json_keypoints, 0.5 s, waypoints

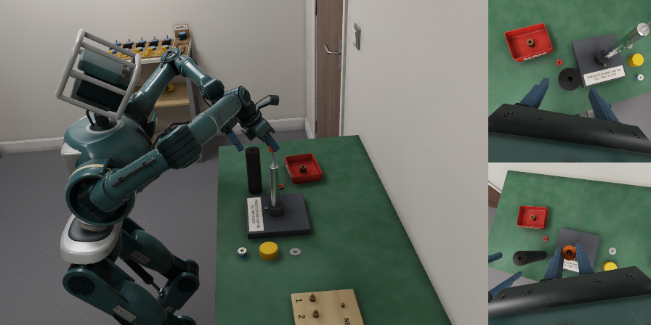R 520 8 280, 45 21 -87, 43 -90 0, 24. L 435 185 202, 45 -21 -87, -42 -91 0, 76. Base. Camera 463 -1280 1015, -2 85 -52, 100 -2 -8
{"right": {"points": [465.8, -17.4, 384.4, 510.8, 27.5, 280.2, 529.5, -12.3, 280.4]}, "left": {"points": [381.4, 210.6, 306.3, 414.7, 141.3, 202.3, 455.5, 228.7, 201.9]}, "base": [0.0, 0.0, 0.000]}

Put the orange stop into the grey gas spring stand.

{"right": {"points": [465.7, -17.5, 355.6, 515.7, 16.7, 251.5, 524.2, -1.5, 251.6]}, "left": {"points": [391.4, 206.5, 285.0, 424.7, 137.1, 181.0, 465.5, 224.5, 180.5]}, "base": [-0.2, 0.1, 0.000]}
